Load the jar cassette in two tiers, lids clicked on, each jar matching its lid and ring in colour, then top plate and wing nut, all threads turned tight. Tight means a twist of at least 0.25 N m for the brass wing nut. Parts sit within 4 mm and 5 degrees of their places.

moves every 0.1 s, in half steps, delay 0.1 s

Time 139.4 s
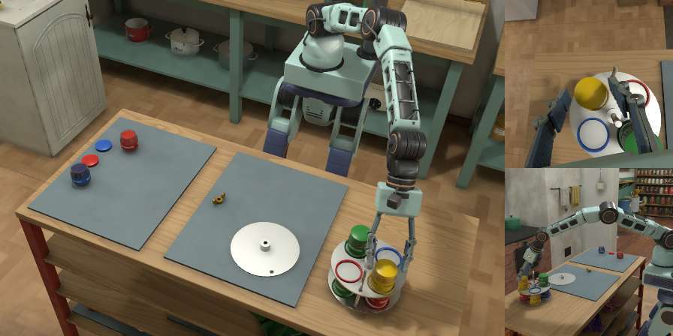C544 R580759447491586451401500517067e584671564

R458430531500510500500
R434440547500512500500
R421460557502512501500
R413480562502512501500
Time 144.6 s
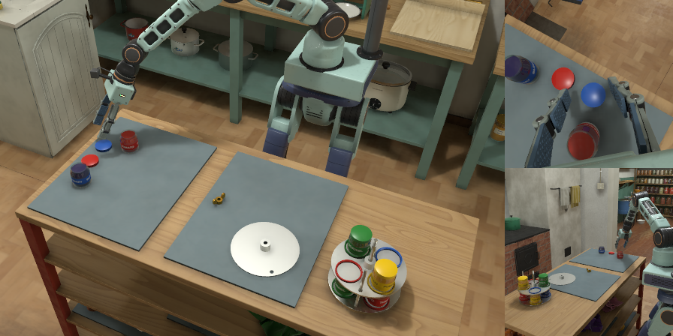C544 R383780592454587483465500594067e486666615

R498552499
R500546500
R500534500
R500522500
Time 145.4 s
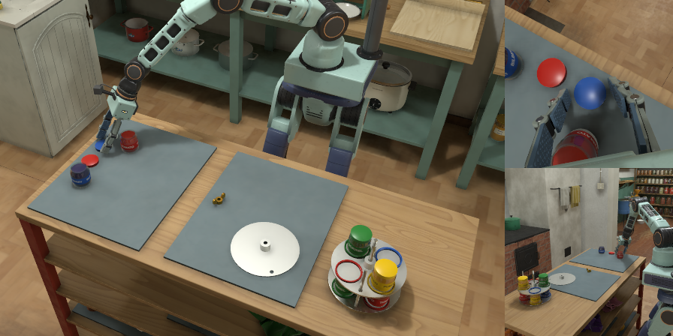C544 R383793592454587483465500594067e481675615

hold
hold
R500500500500500500473
hold
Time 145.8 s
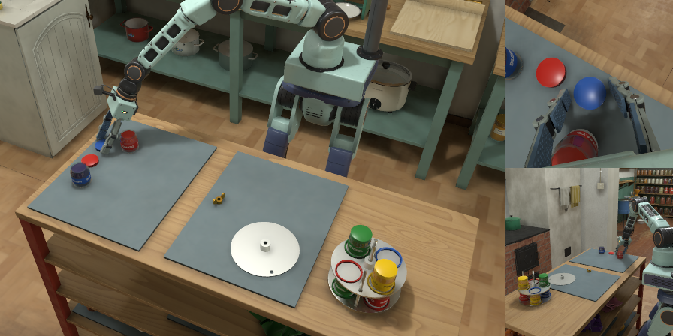C544 R383794592454587483465500594067e481676616

hold
hold
hold
hold
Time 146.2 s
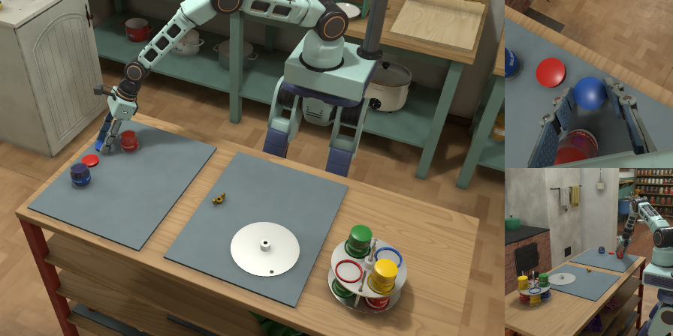C544 R383794592454587483465500594053e481676616

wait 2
R501480498
R498458496500498500500
R492436483500496500500
R483430466500494500500
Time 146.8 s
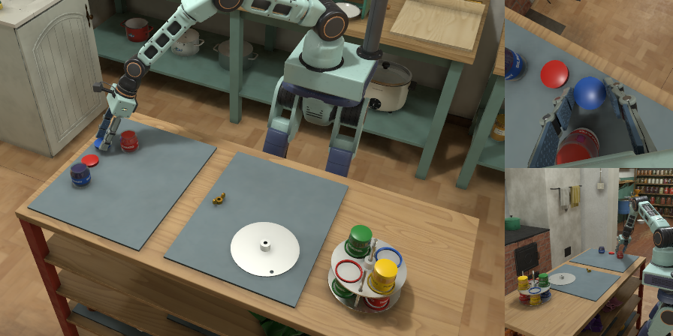C544 R383789592454587482464500593053e482673615

R468438445502494501500
R459456426500494500500
R454470418500494500500
R455472424499494502500
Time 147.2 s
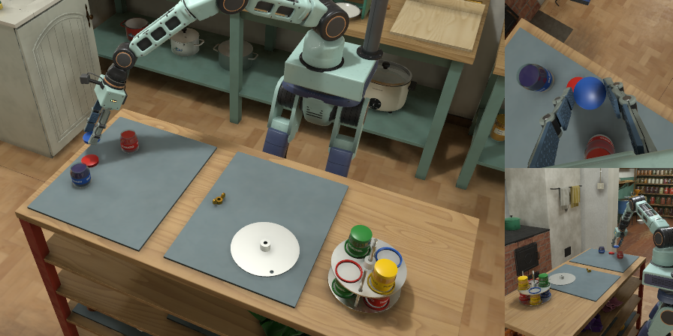C544 R377776581455587481460500592053e484674609

R466476437
R476482455499496502500
R485490475
hold
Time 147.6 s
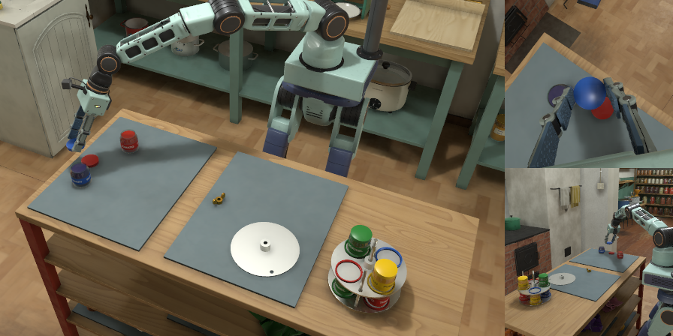C544 R369771567456587479457499590053e482687605

hold
hold
R510500480
R519502458
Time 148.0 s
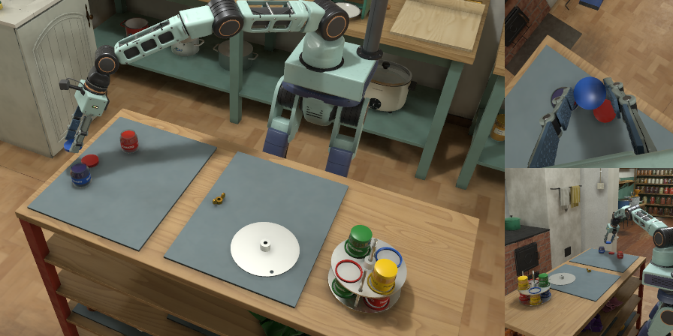C544 R368771566455587479457500590053e481688605

R526504438
R526510434
R519524453
R509536477
